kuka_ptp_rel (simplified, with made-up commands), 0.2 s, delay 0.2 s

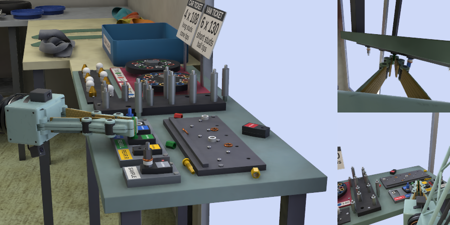R joints 6 65 96 -67 98 163, 659 -373 849, -50 -86 1, 86 -50 0, 7. Torso joints 18. Camera -410 -229 1208, 93 -20 -29, -21 -98 0

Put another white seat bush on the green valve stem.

PTP_REL {A1 0.00, A2 -0.32, A3 0.18, A4 0.13, A5 -0.39, A6 0.09}
GRIP(20.7)
